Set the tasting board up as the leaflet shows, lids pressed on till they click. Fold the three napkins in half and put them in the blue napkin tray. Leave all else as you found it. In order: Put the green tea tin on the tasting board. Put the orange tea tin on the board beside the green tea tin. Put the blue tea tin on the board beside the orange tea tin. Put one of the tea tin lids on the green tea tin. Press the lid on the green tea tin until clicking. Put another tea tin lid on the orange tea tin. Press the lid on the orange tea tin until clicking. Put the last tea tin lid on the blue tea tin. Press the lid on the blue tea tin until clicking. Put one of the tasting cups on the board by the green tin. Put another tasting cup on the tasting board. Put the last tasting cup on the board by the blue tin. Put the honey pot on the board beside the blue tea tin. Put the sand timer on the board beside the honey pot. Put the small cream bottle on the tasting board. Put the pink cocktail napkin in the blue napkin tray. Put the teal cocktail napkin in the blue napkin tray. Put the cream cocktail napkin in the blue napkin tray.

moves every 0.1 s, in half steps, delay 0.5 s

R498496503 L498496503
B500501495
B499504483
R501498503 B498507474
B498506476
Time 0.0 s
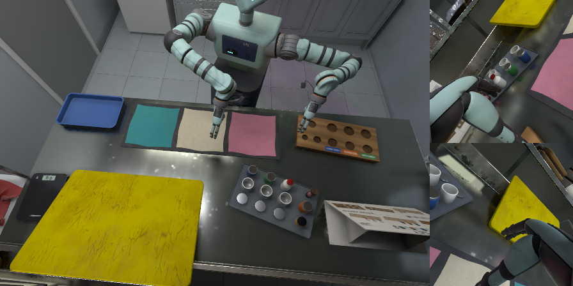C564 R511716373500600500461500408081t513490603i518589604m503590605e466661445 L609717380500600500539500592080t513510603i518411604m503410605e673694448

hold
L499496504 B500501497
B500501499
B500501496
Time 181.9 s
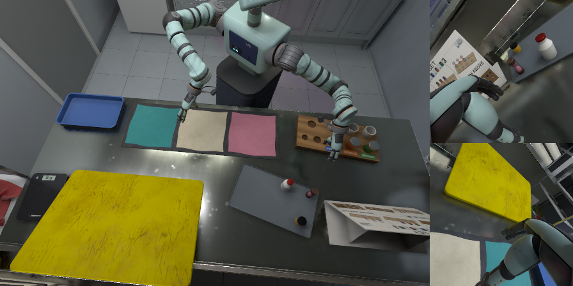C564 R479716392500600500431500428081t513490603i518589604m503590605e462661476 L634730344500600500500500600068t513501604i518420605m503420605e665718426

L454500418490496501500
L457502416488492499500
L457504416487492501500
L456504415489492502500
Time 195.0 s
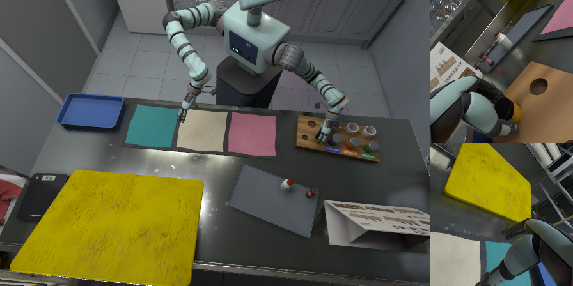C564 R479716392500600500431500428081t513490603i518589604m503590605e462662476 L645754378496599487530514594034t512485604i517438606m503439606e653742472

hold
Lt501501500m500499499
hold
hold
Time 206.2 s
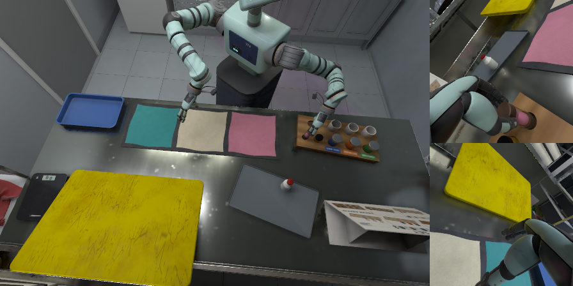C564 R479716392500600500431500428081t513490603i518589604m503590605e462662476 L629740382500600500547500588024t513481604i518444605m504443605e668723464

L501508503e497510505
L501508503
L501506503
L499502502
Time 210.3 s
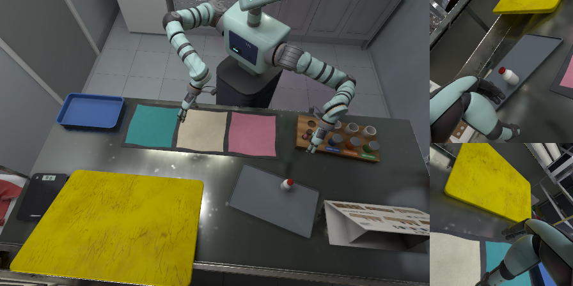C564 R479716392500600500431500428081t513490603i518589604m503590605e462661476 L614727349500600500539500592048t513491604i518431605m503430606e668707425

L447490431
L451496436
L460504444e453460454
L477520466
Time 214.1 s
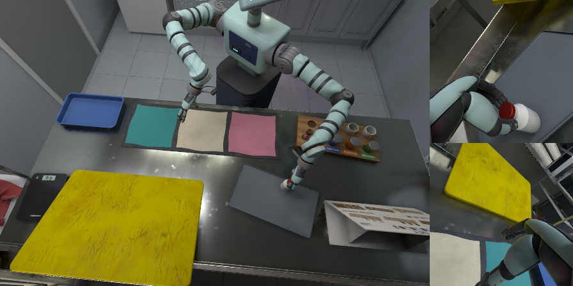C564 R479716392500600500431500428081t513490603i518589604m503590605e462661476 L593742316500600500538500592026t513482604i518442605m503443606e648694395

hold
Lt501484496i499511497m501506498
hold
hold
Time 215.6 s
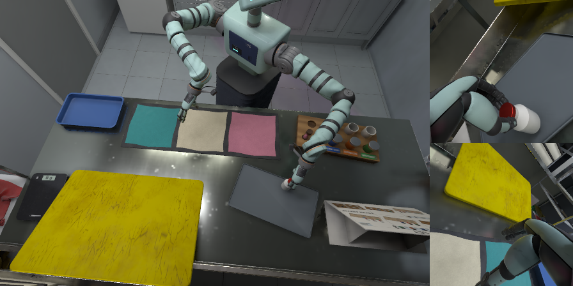C564 R479716392500600500431500428081t513490603i518589604m503590605e462661476 L593737316500600500538500592022t513480604i518445605m504446605e648691396

L553474562500510500500
L553474562503510499500
L551474563501510498500
L551474563500510500500
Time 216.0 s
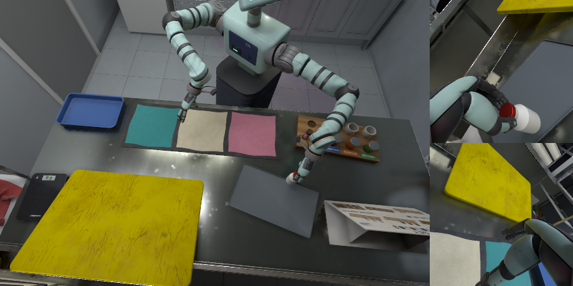C564 R479716392500600500431500428081t513490603i518589604m503590605e462661476 L598727323500600500542500591022t513480604i518445605m504446605e654691402

L553474562503510499500
L551476563503510499500
L549478564501510498500
L546482567500510500500
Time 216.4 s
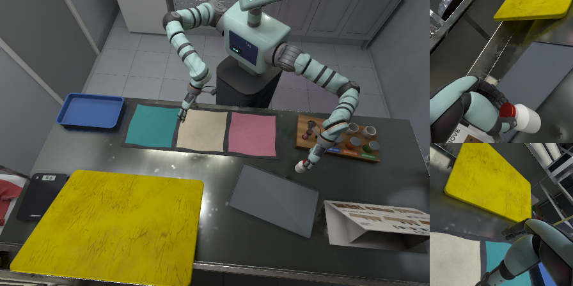C564 R479716392500600500431500428081t513490603i518589604m503590605e462661476 L610722336500600499549501587022t513480604i518445605m504446605e663699413

L540488573502508501500
L534492575503508499500e517516562
L531494576503508499500e512518561
L530498578503506499500e510516567
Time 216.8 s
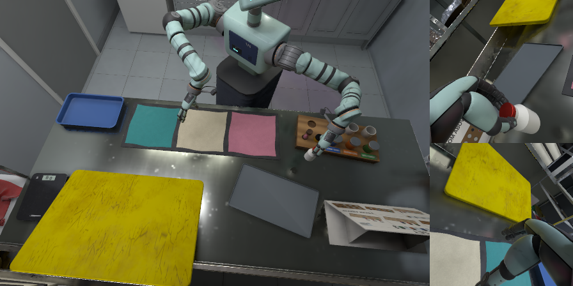C564 R479716392500600500431500428081t513490603i518589604m503590605e462661476 L621718349500600499555501584022t513480604i518445605m504446605e668704425

L529498579500506500500e507514572
L530498580502506501500e502514569
L530498580503508499500
L530498578502508501500
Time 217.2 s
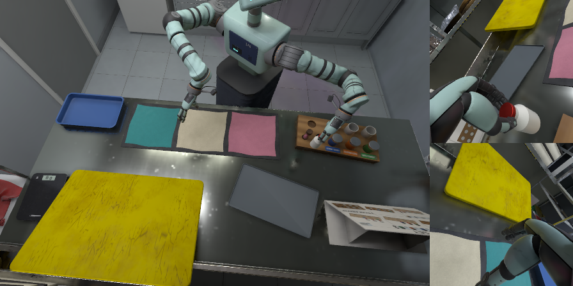C564 R479716392500600500431500428081t513490603i518589604m503590605e462662476 L629716364500600499560501580022t513480604i518445605m504446605e672708439

L530498578502506501500
L528500577502506501500t502484496
L524508569502506501500e483516565
L519522558e477528552
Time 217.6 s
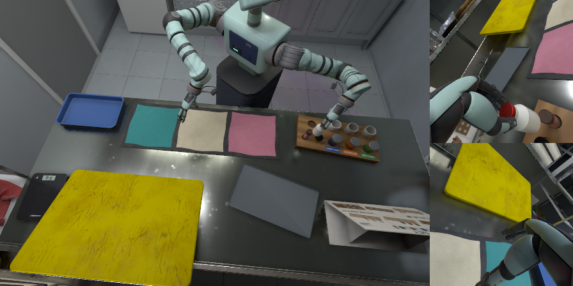C564 R479716392500600500431500428081t513490603i518589604m503590605e462662476 L636716381500600499563500577022t513480604i518445605m504446605e673711456

L510542538503504499500
L501558520
L496556509
L497548505
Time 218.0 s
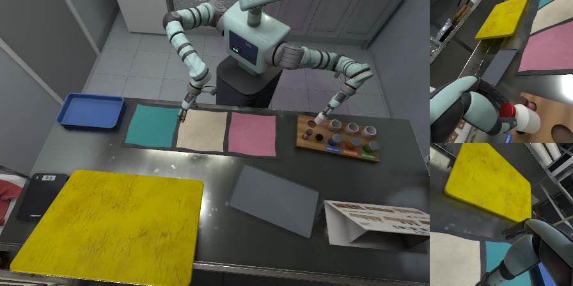C564 R479716392500600500431500428081t513490603i518589604m503590605e462661476 L642717397500600499567501574022t513480604i518445605m504446605e670713472

L499534504e478540500
L499522504e484530499
L498510503e493512500
hold
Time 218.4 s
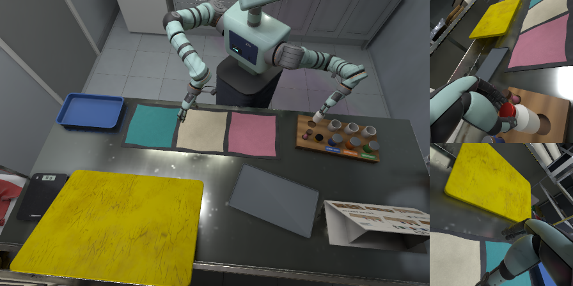C564 R479716392500600500431500428081t513490603i518589604m503590605e462662476 L643729402500600500568500573022t513480604i518445605m504446605e664723479

hold
hold
L501498503
L498504503
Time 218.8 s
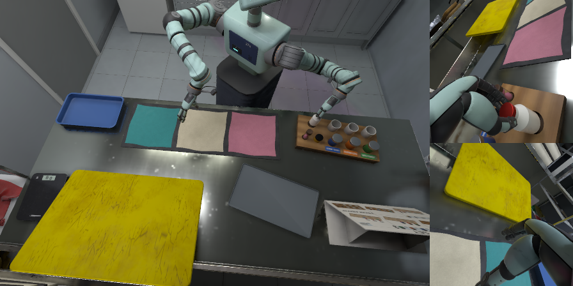C564 R479716392500600500431500428081t513490603i518589604m503590605e462662476 L643735402500600500568500573022t513480604i518445605m504446605e660729479

L498506503499500502500
L499506502
L501506503
L501506503
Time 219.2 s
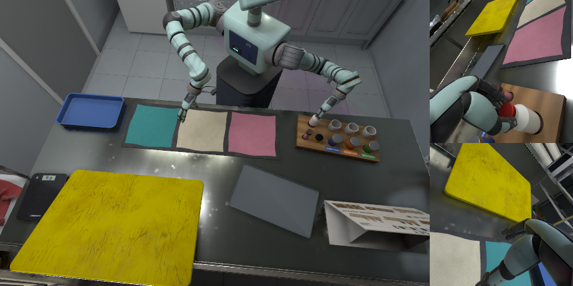C564 R479716392500600500431500428081t513490603i518589604m503590605e462662476 L643735402500600500568500573022t513480604i518445605m504446605e660729479

L501506503
L501506503
L498506503
L498506503m500505499
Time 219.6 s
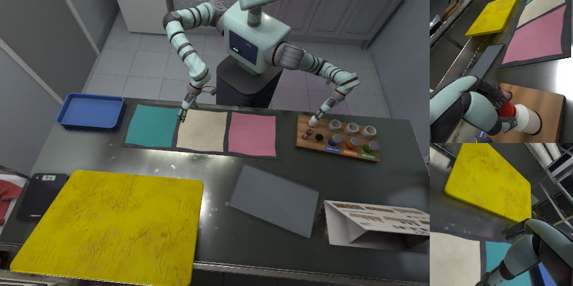C564 R479716392500600500431500428081t513490603i518589604m503590605e462662476 L642737402499600500568501573022t513480604i518445605m504446605e659731479

L501506503
L501506503
L501506503
L501504503
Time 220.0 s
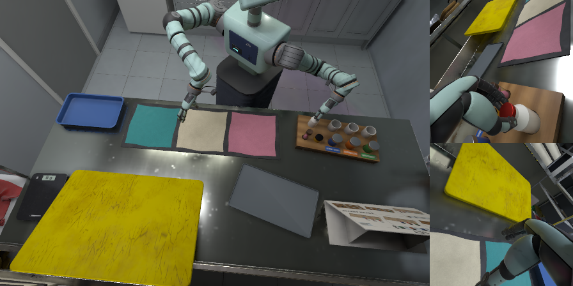C564 R479716392500600500431500428081t513490603i518589604m503590605e462662476 L642740402499600500568500573022t513480604i518445605m504446605e657733479

L501496503
L502496501
hold
hold
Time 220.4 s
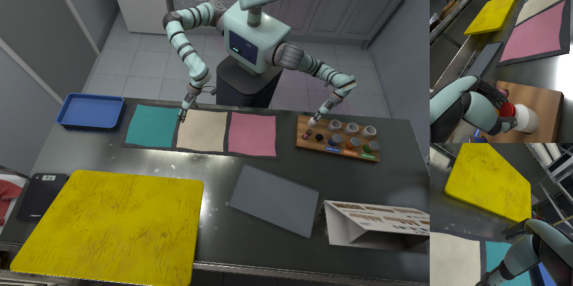C564 R478716392500600500431500428081t513490603i518589604m503590605e462662476 L642741402499600500568501573022t514480604i518445605m503446606e656734480

hold
hold
Lt500486496i500509497m500504498
Lt500494499i500504499m500502499
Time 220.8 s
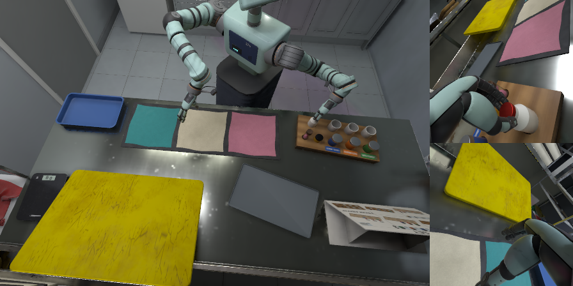C564 R479716392500600500431500428081t513490603i518589604m503590605e462662476 L642741402499600500568500573022t514480604i518445605m503446606e657734480

Lt500501500i500499500m500499500
Lt500501500m500499500
Lt500501500i500498500m500498500
Lt500502500i500498500m500497500
Lt500504500i500495500m500495500
Lt500509500i500490500m500488500
Lt499512500i500487500m500486500
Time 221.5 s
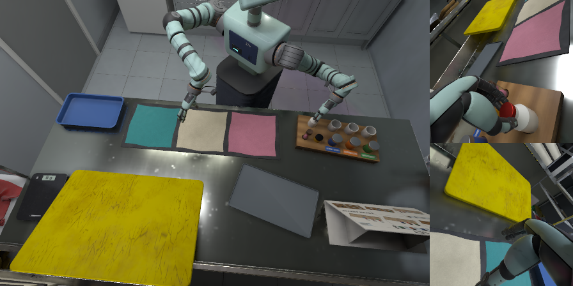C564 R479716392500600500431500428081t513490603i518589604m503590605e462662476 L642741402499600500568500573025t514482604i518443605m503444606e657734480

Lt499508500
Lt499503500
hold
hold
hold
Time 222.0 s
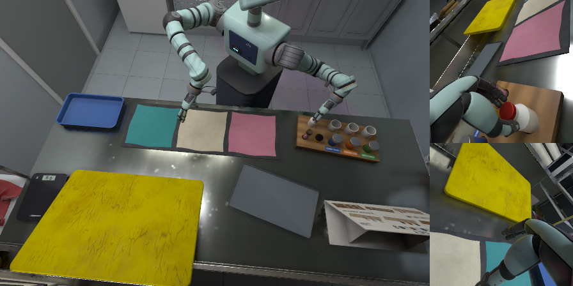C564 R479716392500600500431500428081t513490603i518589604m503590605e462662476 L642741402499600500568500573044t513490605i518433606m503433606e657734480

hold
hold
L501498503
hold
L499498502
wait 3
Le494512494
Le488524482
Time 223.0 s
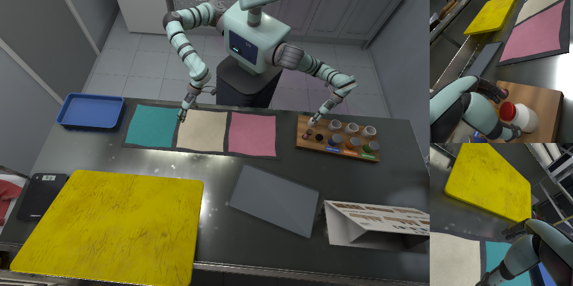C564 R479716392500600500431500428081t513490603i518589604m503590605e462662476 L642742402499600500568500573052t512493605i518428606m503428606e656734480

Rt500502501i500498501m500497500 L501496503e486526481
R497498505t500508501i500492501m500492500 L501484503e501506488
R494500508t500511501i500489501m500488500 L501468503e517484492
R493500510t500513500i500488500m500488500 L501450503
R493500510t500504500i500499500m500499500 L498438503
R494500508t500516500i500490500m500495500 L495432497
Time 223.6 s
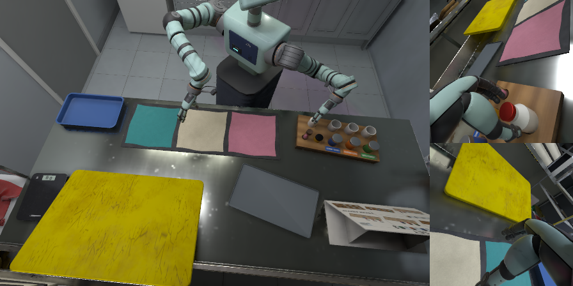C564 R479716392500600500431500428081t513490603i518589604m503589605e462661476 L642742402499600500568501573052t512493605i518428606m503428606e654738477

R493500507t500503500i500498500m500497500 L487432487e539446473
R492502509t500502500i500497500m500495500 L475446469e534460453
R489504512t501511499i500493500m500495500 L463464454e526474436
R487506513t500499500i500499500m500498500 L454480440e520484424
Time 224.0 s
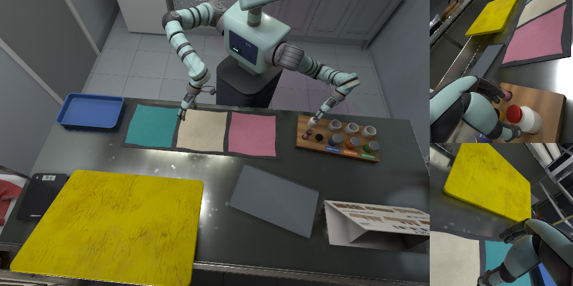C564 R477717393500600500431500428061t513503605i518576605m503577605e461662477 L642734402500600500568500573052t512493605i518428606m503428606e661730476

R487504513m500499500 L449492432e511494416
R487504513 L446496430e502498407
R488502514 L446496430
R487504516 L447496428
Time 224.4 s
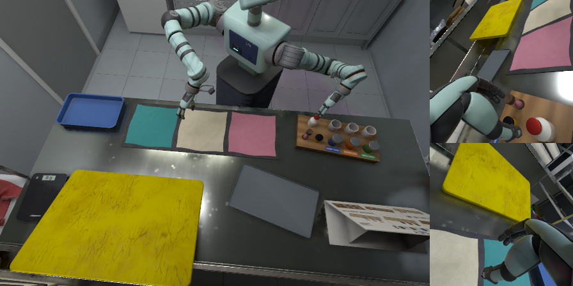C564 R476718394500600500431500428052t513508605i518572606m503573605e459662479 L638721397500600500568500573052t512493605i518428606m503428606e668720466

R484506516 L446496430
R483506518 L444494429497498498500e483490414
R482506519 L444494429e477490415
R481506518 L445496432497500501500e472484419
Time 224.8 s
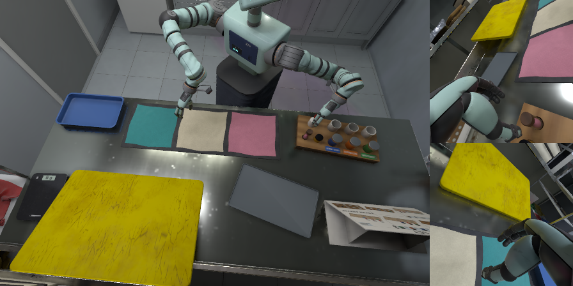C564 R473719396500600500431500428051t513508605i518571606m504572605e457663481 L627720381500600501568500573052t512493605i518428606m503428606e670718447

R481506518 L443498438e473484429
R482506519 L436498455e473484439
R482508519 L430500475e477484451
R481508518 L422504498e479484459
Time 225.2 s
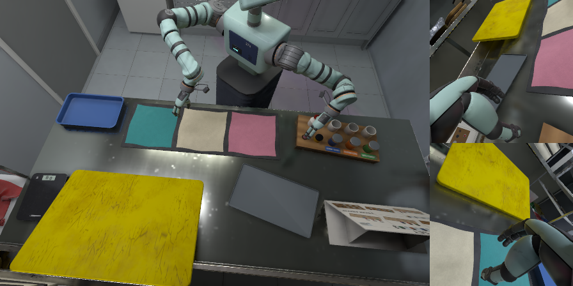C564 R469721399500600500431500428051t513508605i518571606m504572605e453663484 L615720365501600501568499574052t512493605i518428606m503428606e667714428

R482508519 L415506515e478482461
R482506519 L414508524
R481506518 L412510528
R481506518 L411508529499502502500
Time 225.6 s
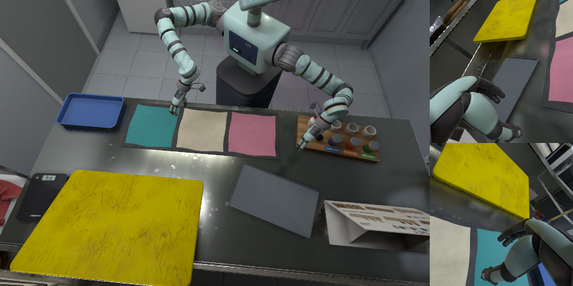C564 R465724403500600500431500428051t513508605i518571606m504572605e450664488 L602720352501600501568499574052t512493605i518428606m503428606e662709414

R481508518 L411508529
R482508519 L411508529
R482506519 L411508529e453430452
R484504516 L420508526e448424458
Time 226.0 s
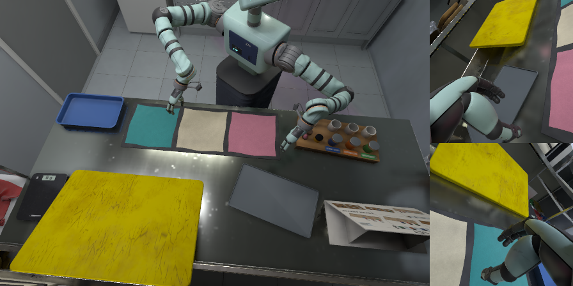C564 R461726406500600500431500428051t513508605i518571606m504572605e447665491 L583722355501600500568499574052t512493605i518428606m503428606e657703406

R486504514 L432506522e451454462
R486506514 L435504522e445520453
R484506516 L424506524501502503500e427572444
R484506516500502500500 L412508528
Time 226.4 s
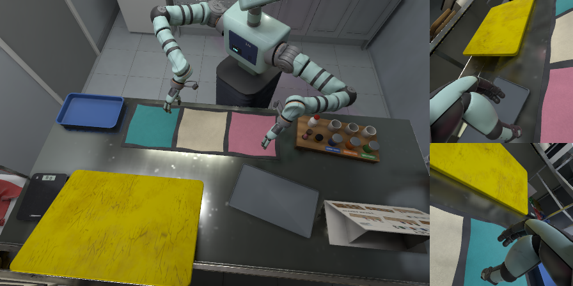C564 R457728410500600500431500428051t513508605i518571606m504572605e445666495 L564724360501600500568500573052t512493605i518428606m503428606e649689396

R483506515 L409508528
R484506516 L408506530
R487504516 L411506529499502502500
R488502514 L412506528
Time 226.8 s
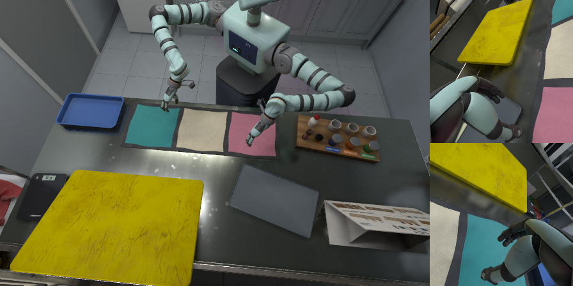C564 R454730413500600500431500428051t513508605i518571606m504572605e443667498 L548727365501600500568500573052t512493605i518428606m503428606e636689386

R489502512 L413506529
R491504511 L413508529
R491502511 L413508526500502500500
R491502511 L413508526e405526509
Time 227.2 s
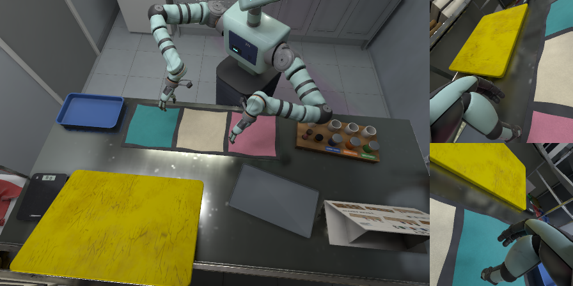C564 R450732415500600500430500429051t513508605i518571606m504572605e441668501 L528729370501600500568500573052t512493605i518428606m503428606e614701377

R494500508 L415508527
R497500508 L420506526
R497500508 L433504520
R496500507 L450504517
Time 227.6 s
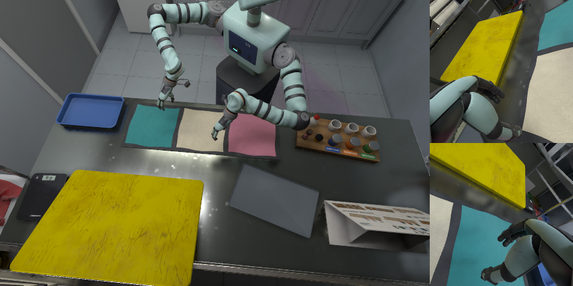C564 R448733417500600500430500428051t513508605i518571606m504572605e440669503 L508732375501600500569500572052t512493605i518428606m503428606e592706375

R496500507 L466502511
L478500507
R501498503 L491498503
hold
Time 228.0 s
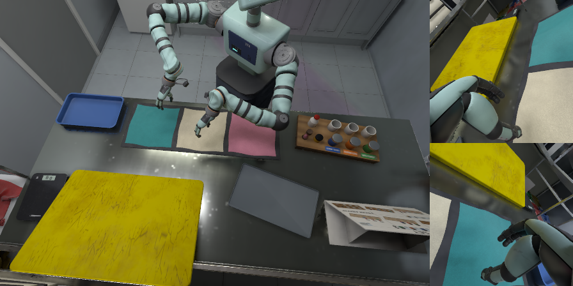C564 R446734419500600500430500429051t513508605i518571606m504572605e440669505 L490734381501600500569499572052t512493605i518428606m503428606e574709379

hold
hold
hold
R503496502
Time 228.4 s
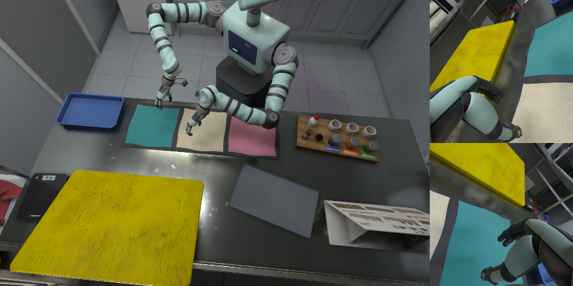C564 R445734420500600500430500428051t513508605i518571606m504572605e439669506 L482735383501600500569499572052t512493605i518428606m503428606e569709380

R503494502 L504498501
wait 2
L502496501
R501496503
B499500502
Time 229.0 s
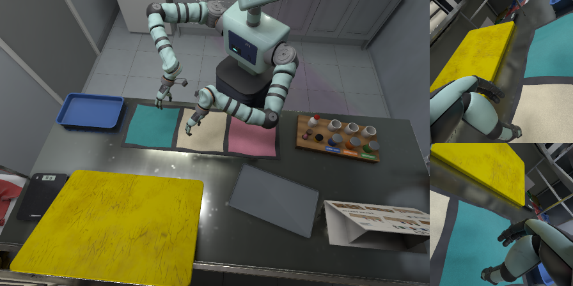C564 R445734420500600500430500428051t513508605i518571606m504572605e439669506 L482735383501600500569500572052t512493605i518428606m503428606e569709380

B497500509
B493500521
B489499534
B485499545
B481499555
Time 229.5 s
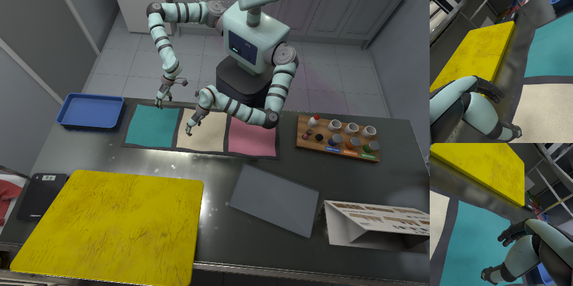C564 R445734420500600500430500428051t513508605i518571606m504572605e439669506 L483735382501600500569500572052t512493605i518428606m503428606e570709380

B478499563
B477498570
B476498573
B474498575
